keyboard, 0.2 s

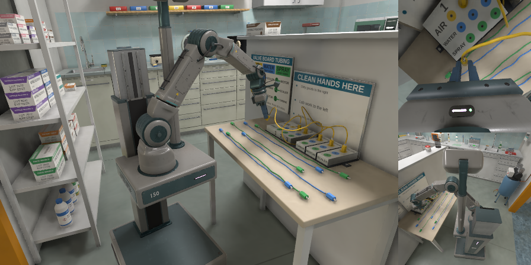R 323 390 1162, 28 96 -6, -34 4 -94, 16. Base. Camera 1193, -2 37 93, 100 5 0

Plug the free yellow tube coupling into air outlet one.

> d40 s7 k3 q5 l9 x15
